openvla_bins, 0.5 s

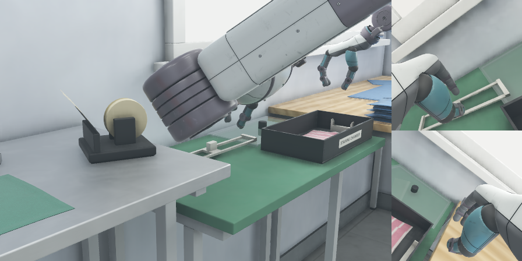R 467 -161 1479, -9 95 31, -81 -25 53, 41, tips 21 27 153, 30 89 155, 6 89 154. L 106 -32 1212, -14 91 38, 74 35 -57, 11, tips 21 -36 153, 23 -80 155, 8 -55 93. Base. Camera 375, 0 -97 -25

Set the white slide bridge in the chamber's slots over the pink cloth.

128 128 128 128 128 128 89 128 128 128 128 128 128 128 128 128 88 158 130 133 138 128 29 128 128 128 128 128 128 128 128 128 128 128 128
